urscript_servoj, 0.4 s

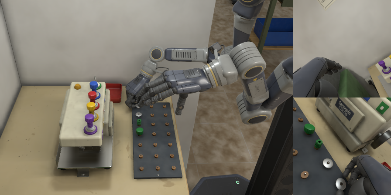R joints 50 8 -34 78 36 -62 -49, 465 -241 774, -5 9 -99, 91 43 0, 17, tips 17 24 106, 17 70 108, 7 44 74, -9 40 66, -21 39 60. L joints -55 28 60 136 -9 -84 -22, 467 191 1138, 47 0 -88, -88 -1 -47, 96, tips 15 12 123, 21 -106 124, 4 -106 125, -13 -107 122, -28 -104 102. Torso joints 668. Base. Camera 610 819 1661, -13 -78 -62, -99 14 4
servoj([0.8652, 0.1417, -0.5872, 1.3563, 0.6258, -1.0837, -0.8599]) # right
rq_move(209) # right
set_thumb([0.017, 0.024, 0.106]) # right
set_index([0.017, 0.070, 0.108]) # right
set_middle([0.007, 0.044, 0.074]) # right
set_ring([-0.009, 0.040, 0.066]) # right
set_little([-0.021, 0.039, 0.060]) # right
servoj([-0.9681, 0.4953, 1.0497, 2.3714, -0.1597, -1.4698, -0.3795]) # left
rq_move(0) # left
set_thumb([0.015, 0.012, 0.123]) # left
set_index([0.021, -0.106, 0.124]) # left
set_middle([0.004, -0.106, 0.125]) # left
set_ring([-0.013, -0.107, 0.122]) # left
set_little([-0.028, -0.104, 0.102]) # left
set_torso([0.668])
set_base([0.000, 0.000, 0.0000])

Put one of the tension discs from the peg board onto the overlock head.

servoj([0.8650, 0.1417, -0.5866, 1.3551, 0.6266, -1.0822, -0.8609]) # right
rq_move(228) # right
set_thumb([0.017, 0.029, 0.106]) # right
set_index([0.017, 0.065, 0.108]) # right
set_little([-0.022, 0.039, 0.060]) # right
set_base([0.000, 0.000, -0.0001])
